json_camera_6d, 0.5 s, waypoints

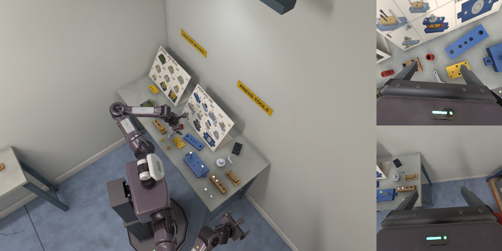R 260 492 1323, 55 5 84, 58 70 -42, 110. L -62 5 1877, 30 28 91, 18 92 -34, 110. Base. Camera 2591, 1 -52 -85
{"right": {"position": [0.260, 0.492, 1.323], "rotation": [0.606, -0.712, -0.355, 0.579, 0.701, -0.416], "gripper": 0.110}, "left": {"position": [-0.062, 0.005, 1.877], "rotation": [0.938, -0.265, -0.222, 0.179, 0.922, -0.343], "gripper": 0.110}, "base": [0.000, 0.000, 0.000]}

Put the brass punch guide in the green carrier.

{"right": {"position": [0.260, 0.492, 1.322], "rotation": [0.605, -0.712, -0.356, 0.578, 0.701, -0.417], "gripper": 0.110}, "left": {"position": [-0.203, -0.014, 1.913], "rotation": [0.760, -0.649, 0.049, 0.608, 0.681, -0.409], "gripper": 0.110}, "base": [0.000, 0.000, 0.000]}
